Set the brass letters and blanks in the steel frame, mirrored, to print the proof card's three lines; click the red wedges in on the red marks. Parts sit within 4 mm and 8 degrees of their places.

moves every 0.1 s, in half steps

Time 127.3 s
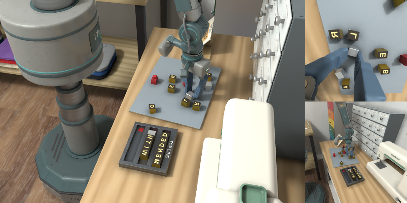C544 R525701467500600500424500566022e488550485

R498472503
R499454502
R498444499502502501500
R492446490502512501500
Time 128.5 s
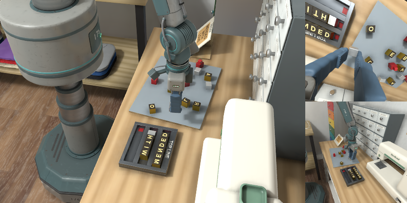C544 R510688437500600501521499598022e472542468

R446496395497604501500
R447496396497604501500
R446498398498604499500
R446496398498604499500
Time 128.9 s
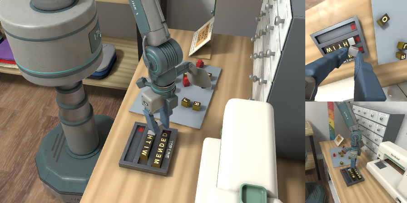C544 R500688414500600501583500556022e464545457

R446496398500602500500
R451500408499592502500
R460504424497578501500
R471512446497556501500
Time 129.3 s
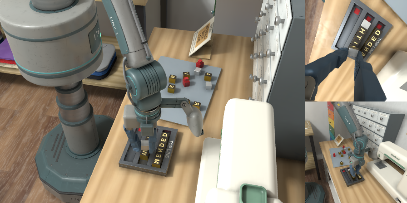C544 R490688394500600501600500492022e456552447

R482520466497536501500
R491528484
R497528498498504499500
R499520502
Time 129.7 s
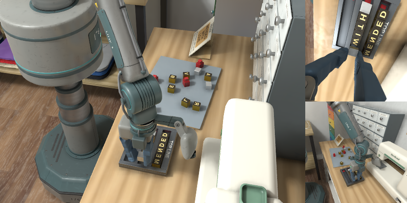C544 R488694390500600500597500476022e455557444

R498512503500500500500
R499504502
hold
hold
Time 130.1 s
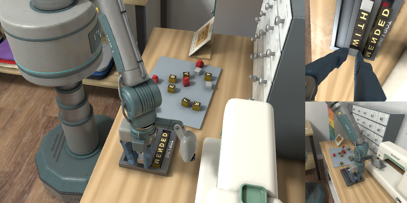C544 R488696390500600500597500476022e456559443

hold
R499498504
R500502507
R500504507
R499506504
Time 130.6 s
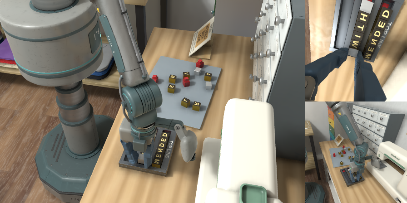C544 R488697390500600500597500476022e456559443

R499506502
hold
R498502503
R499506502
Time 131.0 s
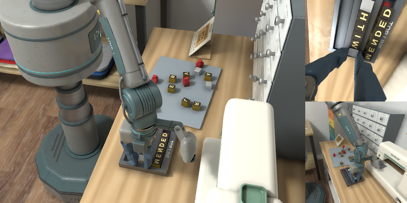C544 R488698390500600500597500476022e456560443

R499508502
hold
R499496502
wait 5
R499498502500500500510
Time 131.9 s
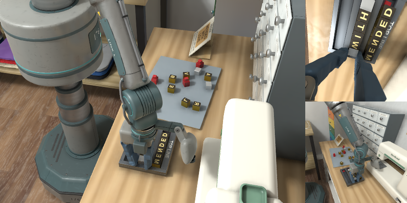C544 R488699390500600500597500476022e457561443

R499498502498500499505
hold
hold
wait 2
R499490502
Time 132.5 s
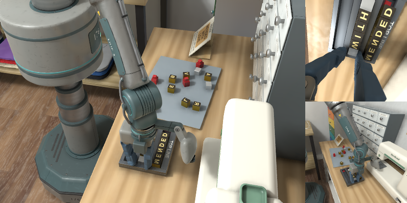C544 R488699390500600500597500476027e456561443

R499478502
R498464503
R498458506500502500500
R503460514
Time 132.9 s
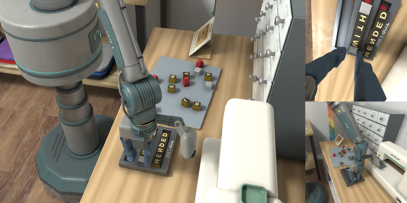C544 R488693391500600499597500475027e456556444

R510470528502504501500
R522482554500510500500
R530492576500514500500
R542496599500516500500
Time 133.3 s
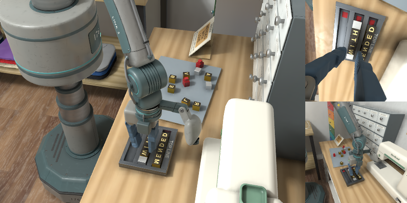C544 R492689401500600500595500469027e459550450

R550498612501518498500
R556498616501520498500
R557496614502520501500
R563498611502520501500
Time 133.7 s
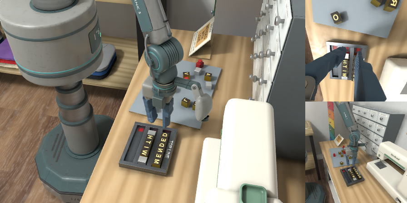C544 R503689424500600499590500456027e468544461

R568500607501520498500
R567504597501518498500
R560508582501514498500
R549510560501512498500
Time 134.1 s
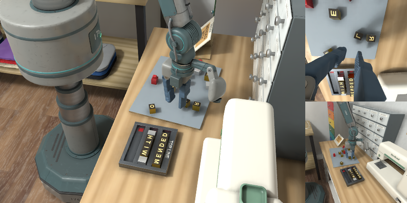C544 R517691444500600499583500445027e478544473

R533510540501508498500
R517506521
R506504509
hold
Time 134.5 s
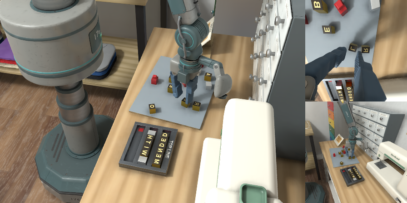C544 R522693449500600500581500442027e481546476

hold
hold
R497510501
R496524499
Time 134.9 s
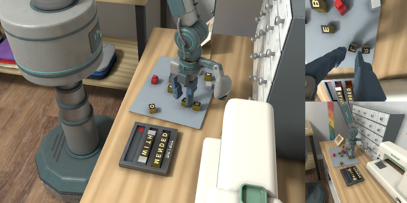C544 R522695449500600500581500442027e481547476

R494528501
R496522502
R498514503
R498508503500500500500
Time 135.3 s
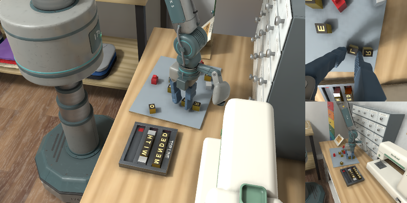C544 R521699449500600500581500442027e483551474

hold
hold
hold
R499498502500500500472
hold
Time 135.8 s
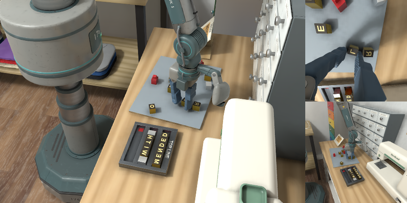C544 R521700449500600500581500442027e483551474

hold
hold
hold
hold
R498486503
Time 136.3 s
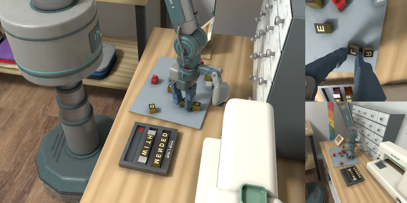C544 R521700449500600500581500442023e483551474

R498472503
R499452502
R497440498
R488444489500498500500
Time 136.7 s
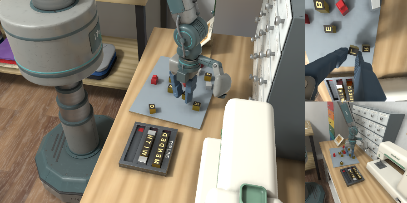C544 R521690449500600500581500442023e480545476

R479458478500494500500
R462476460500490500500
R445490438500488500500
R430496418500484500500
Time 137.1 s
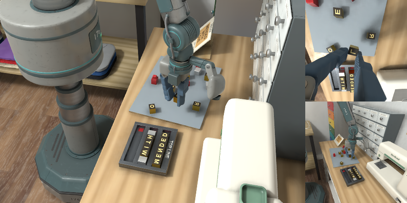C544 R512687438500600500586500448023e474541471

R421498407499482502500
R416496404499480502500
R416496404499480502500
R416496404499480502500
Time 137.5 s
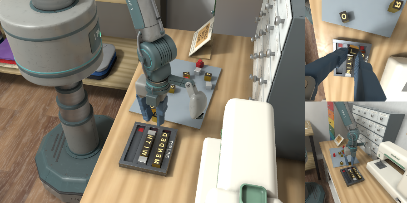C544 R496687418500600501592500462023e463542459

R417498405497480501500
R425500415497482501500
R438502428499486502500
R455512450499490502500
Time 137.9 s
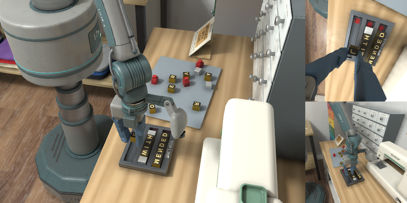C544 R482687400500600501596500473023e453545449

R471520468500492500500
R485528487
R495528497
R499522502
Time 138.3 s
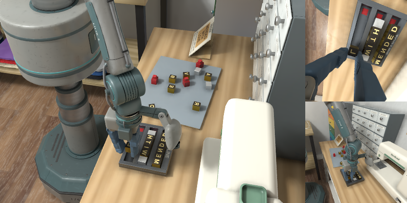C544 R479694397500600501597500476023e452551445

R499512502
hold
hold
hold
R501498503
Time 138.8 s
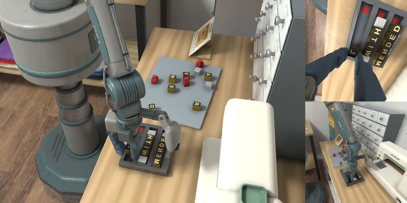C544 R479695397500600501597500476023e452552444

R501500503
R501502503
R499504502498500499500
R499508502
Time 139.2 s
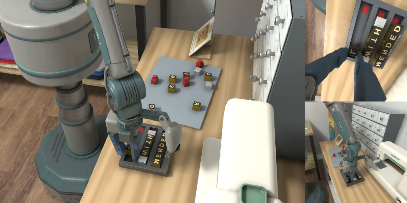C544 R479696397500600500597500476023e452553444

R498508503
R499508502
R499508502
R499506502
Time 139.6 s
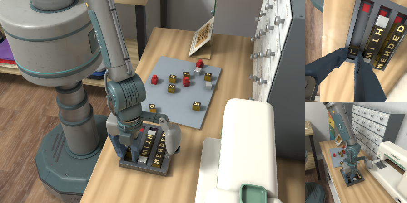C544 R479699397500600500597500476023e453555443

hold
R499496502
hold
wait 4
R498498503500500500510
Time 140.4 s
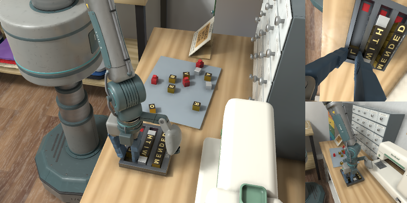C544 R479699397500600500597500476023e453555443

R498498503500500500505
hold
hold
hold
hold
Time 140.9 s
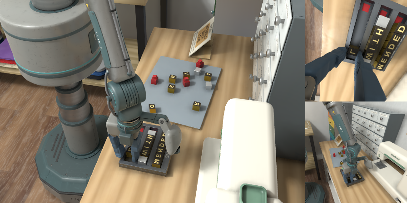C544 R479699397500600500597500476028e453555443

R499488502
R499478502
R499466502
R499458504
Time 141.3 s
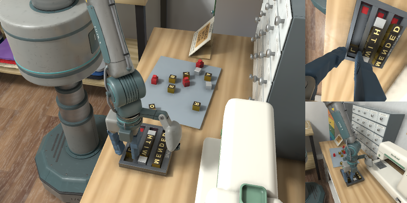C544 R479694397500600500597500476028e452552444

R505460513
R514470529500502500500
R530482552500504500500
R544492574500506500500
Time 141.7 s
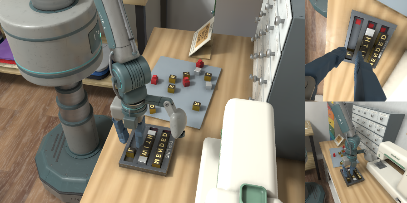C544 R484689405500600500596500474028e454546449

R557496594500506500500
R564498609500506500500
R567496614500506500500
R567498614503506499500
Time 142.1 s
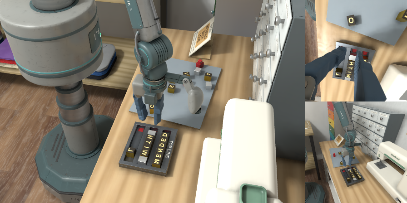C544 R497689427500600499595500469028e464542460

R567498614503508499500
R567498614501508498500
R568496617501506498500
R567496614501506498500
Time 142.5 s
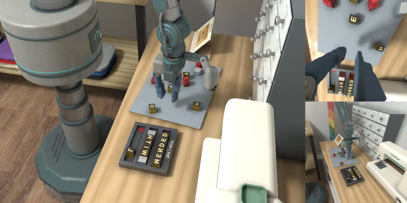C544 R511689451500600499593500464028e475540474

R567498614501508498500
R569498615501508498500
R569498615503506499500
R567500614503506499500
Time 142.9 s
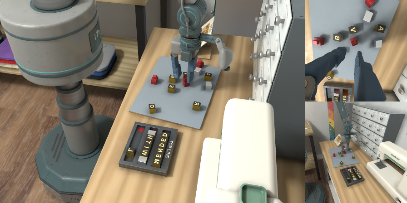C544 R525689475500600500591500459028e484540490

R561504605501506498500
R553508592501506498500
R540510569
R529510546501502498500
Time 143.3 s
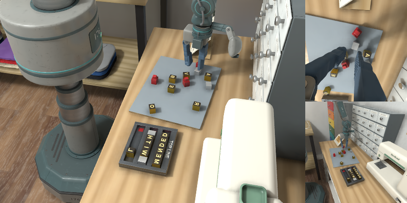C544 R535692492500600499590500456028e491543502

R513508523
R503504509
hold
hold
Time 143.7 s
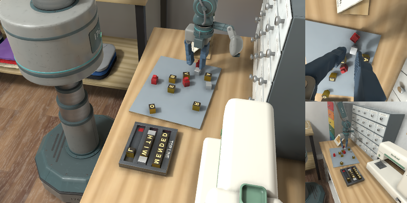C544 R536693494500600500590500456028e492544504

hold
hold
hold
R498498499
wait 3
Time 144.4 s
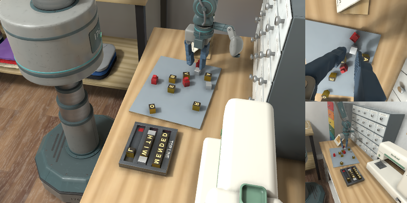C544 R536693494500600500590500456028e492544504

R500516500500502500496
R498534499
R498538499
R497528501
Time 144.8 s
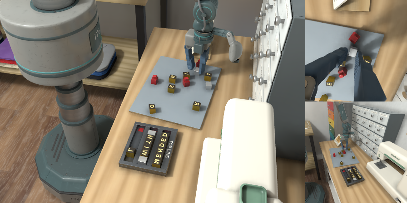C544 R537699493500600500589500455024e495549503

R497516501500500500500
R496508502
hold
hold
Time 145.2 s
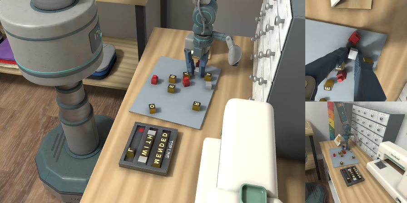C544 R536701494500600500589500455024e496551503

hold
R499498502500500500476
hold
hold
hold
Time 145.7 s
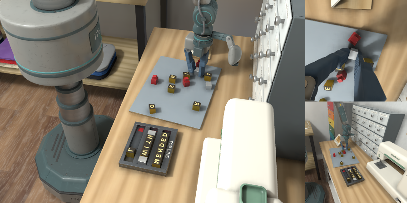C544 R536701494500600500589500455019e496551503

hold
hold
R497486501
R497472501
R498452499
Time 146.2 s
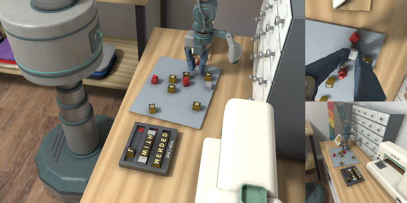C544 R536698494500600500589500455018e495549503

R497442501500502500500
R496446502500510500500
R494460505500520500500
R488478507500536500500
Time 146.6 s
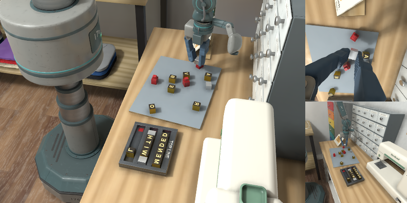C544 R536688494500600500584500446018e490541504

R482490509500556500500
R478496511502574501500
R474498514502584501500
R474498514500584500500
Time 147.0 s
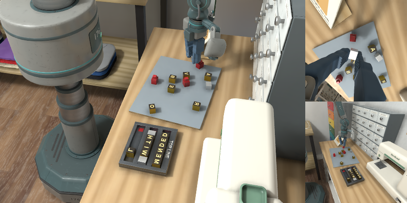C544 R531688496500600500543500410018e489539505

R477498513500574500500
R483500510500556500500
R488506507501538503500
R493518503499520502500
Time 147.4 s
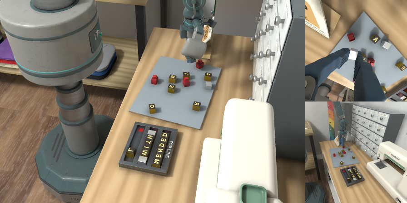C544 R528689498499600500508500400018e488538506

R496530502500508500500
R496538502
R497538501
R499528502
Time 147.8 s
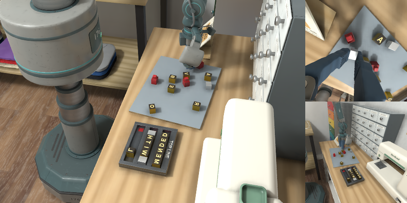C544 R528697498499600500506500400018e492544506

R499518502
hold
hold
hold
R498500499
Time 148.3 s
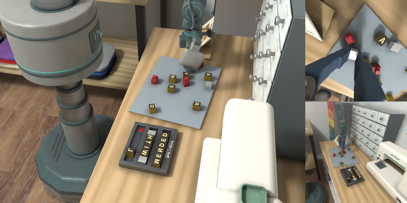C544 R528699498500600500506500400018e493546505

R498506499
R499510502
R499510502
R499506502
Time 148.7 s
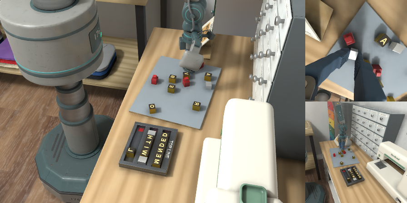C544 R528701498499600500506500400018e494548505

hold
R497498501
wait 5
R499498502500502500510
R500498500
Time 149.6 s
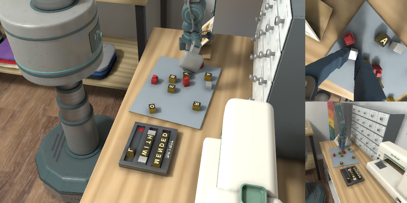C544 R528701498500600500506500400018e494548505

hold
R498498499
hold
hold
hold
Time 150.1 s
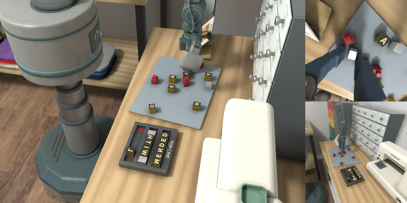C544 R528701498500600500505500400028e494548505

R499486502
R499474502
R499458502
R497450501500498500500
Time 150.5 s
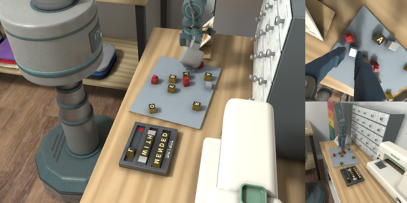C544 R528695498500600500505500400028e492544505

R499452502500488500500
R500462500500474500500
R504478501500454500500
R507492500500434500500
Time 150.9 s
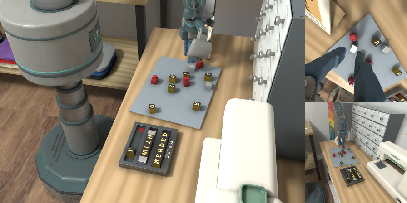C544 R528689498500600500530500405028e489538506

R509498501500416500500
R509498501500402500500
R508498503498396499500
R509500501498396499500
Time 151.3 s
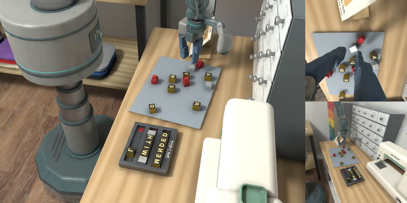C544 R531689498500600500585500447029e489539506

R509504501500406500500
R507508500500418500500
R504512501500436500500
R502510501500456500500
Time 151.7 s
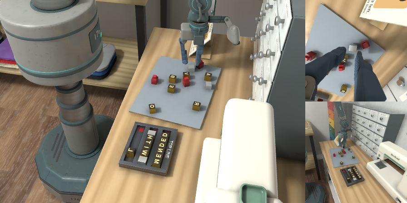C544 R532692498499600500600501500028e491541507

R502506501501478498500
R500504500
hold
hold
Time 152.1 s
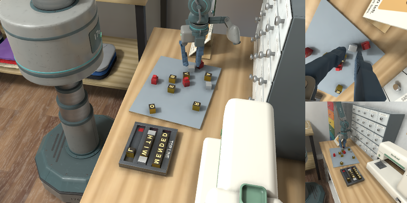C544 R533693498500600500600500505028e492543506

hold
R497514501
R497530501
R497534501
